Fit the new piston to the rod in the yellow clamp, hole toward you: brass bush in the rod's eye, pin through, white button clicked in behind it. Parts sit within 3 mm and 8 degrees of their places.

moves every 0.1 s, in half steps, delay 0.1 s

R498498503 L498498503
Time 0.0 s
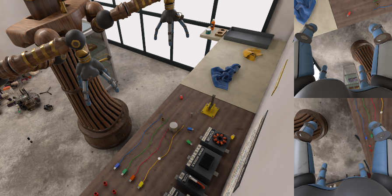C545 R422654427506600503471505404196t500390679i609500679m500609679r391500679e319609408 L531647541507599491485492402195t500610679i610500679m500390679r390500679e427604527

B502500499
B506499498
R500498503 L500500503 B512498496
B518496494
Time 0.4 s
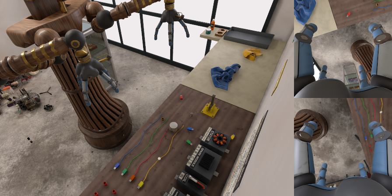C545 R422654426506600503470505405196t500390679i609500679m500609679r391500679e319609407 L531647539507599491484492402195t500610679i610500679m500390679r390500679e428604526

B523495492
B528494490
B533494488
B537493487
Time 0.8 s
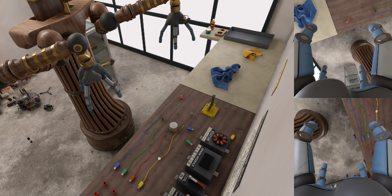C545 R428654417506600503468505405196t500390679i609500679m500609679r391500679e323610402 L540647527506599491481492402195t500610679i610500679m500390679r390500679e435604518

B540492486
B543491485
B545490484
B546490484
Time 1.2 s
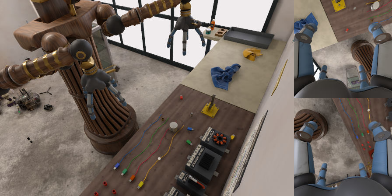C545 R436654402506600503464505407196t500390679i609500679m500609679r391500679e330609392 L552647507506599491477492403195t500610679i610500679m500390679r390500679e447604503

B547490484
B548490483
B547491483
B545491484
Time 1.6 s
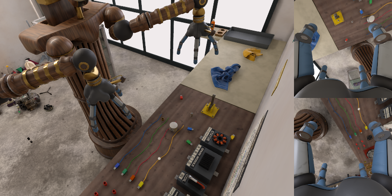C545 R443654384506600503459505409196t500390679i609500679m500609679r391500679e337609380 L565647483506599490472492404195t500610679i610500679m500390679r390500679e459604484

B543491485
B541492486
B537493487
B533493488
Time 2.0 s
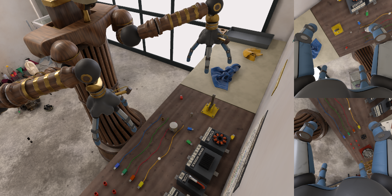C545 R450654368506600502455505411196t500390679i609500679m500609679r391500679e344609368 L576647461505599490468492406195t500610679i610500679m500390679r390500679e471604467

B528494490
B524495492
B518496493
B513498495
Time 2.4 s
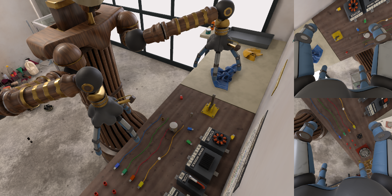C545 R453654357506600502452505412196t500390679i609500679m500609679r391500679e348609360 L583647446505599490465492407195t500610679i610500679m500390679r390500679e478604455

B507499498
hold
hold
hold
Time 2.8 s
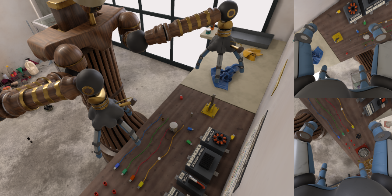C545 R454654355506600502452505413196t500390679i609500679m500609679r391500679e349609358 L584647444505599490464492407195t500610679i610500679m500390679r390500679e480604451

hold
hold
hold
hold
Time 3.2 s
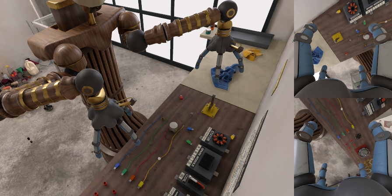C545 R454654355506600502452505413196t500390679i609500679m500609679r391500679e349609358 L584647443505599490464492407195t500610679i610500679m500390679r390500679e480604451

hold
hold
R499494504 L499494504
R500486503e505490496 L500486503e506490499
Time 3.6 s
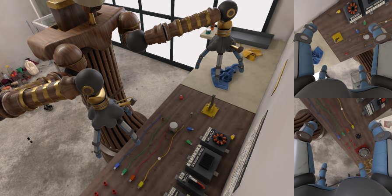C545 R454654355506600502452505413196t500390679i609500679m500609679r391500679e349609358 L584647444505599490464492407195t500610679i610500679m500390679r390500679e480604451

R500474503e505478496 L500476503e506478499
R499464504e505468496 L499466504e504470498
R499458504e505464496 L498458506e506464499
R498450503e507458497 L499450504e506458502
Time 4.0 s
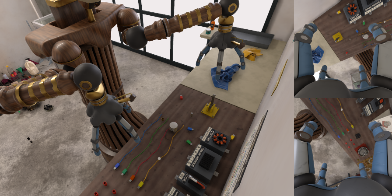C545 R454648355506600502452505413196t500390679i609500679m500609679r391500679e349604358 L584641444505599490464492407195t500610679i610500679m500390679r390500679e480599451

R498446503e506458499 L499446502e506458502
R500450503e507460497 L499452502e507462500
R500458503e507462497 L499460504e506464499
R499460504e505464496 L499462504e506466499
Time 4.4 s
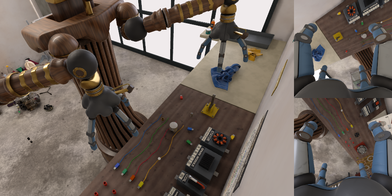C545 R454637355506600502452505413196t500390679i609500679m500609679r391500679e349594358 L584630443505599490464492407195t500610679i610500679m500390679r390500679e480589452

R499460504e505464496 L499460504e506466499
R499458504e505464496 L499458504e506464499
R499460504e505464496 L499460504e506464499
R499458504e505462496 L499460504e506464499
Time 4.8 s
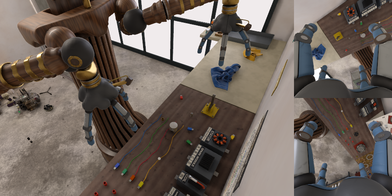C545 R454628355506600502452505413196t500390679i609500679m500609679r391500679e349586358 L584621443505599490464492407195t500610679i610500679m500390679r390500679e480580452

R499456504e505462496 L499458504e506462499
R500456503e505460496 L499456504e506460499
R500456503e505460496 L499456504e506460499
R499454504e505460496 L499454504e506460499
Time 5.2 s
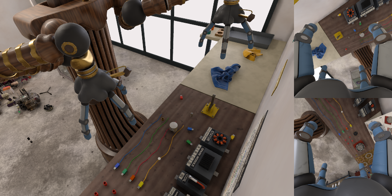C545 R454619355506600502452505413196t500390679i609500679m500609679r391500679e349576358 L584612444505599490464492407195t500610679i610500679m500390679r390500679e480571452

R499456504e505460496 L499456504e506460499
R499454504e504458498 L499454504e504460501
R499456504e504462498 L498458503e506462499
R499458504e505464496 L499460504e506464499
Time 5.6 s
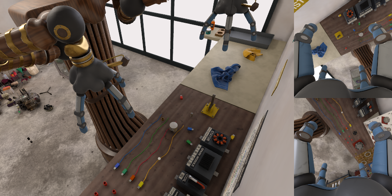C545 R454609355506600502452505413196t500390679i609500679m500609679r391500679e349566358 L584602444505599490464492407195t500610679i610500679m500390679r390500679e480561452

R499458504e505464496 L500460503e506464499
R499458504e505462496 L500460503e506464499
R499464504e505464496 L499464504e504464498
R499474504e504472495 L498474506e502470497
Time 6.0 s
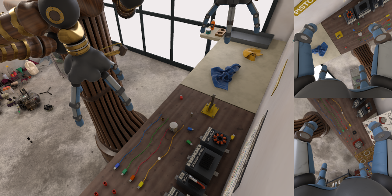C545 R454601355506600502452505413196t500390679i609500679m500609679r391500679e349558358 L584594443505599490464492407195t500610679i610500679m500390679r390500679e480552452

R499484504e505484496 L499484504e504484498
hold
hold
L499498504
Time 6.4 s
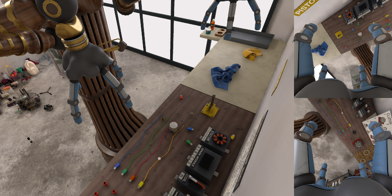C545 R454598355506600502452505413196t500390679i609500679m500609679r391500679e349553358 L584591443505599490464492407195t500610679i610500679m500390679r390500679e480547451

hold
hold
hold
hold
L503498507500498500500
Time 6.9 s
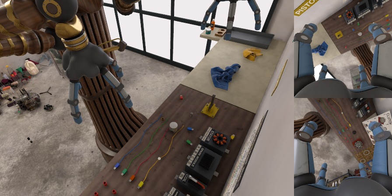C545 R454598355506600502452505413196t500390679i609500679m500609679r391500679e349553358 L584591444505599490464492407195t500610679i610500679m500390679r390500679e480547451

L506498509501498498500
L508498513501496498500e508516496
L508498516501494496500e510520493
L512500518501494496500e510522493
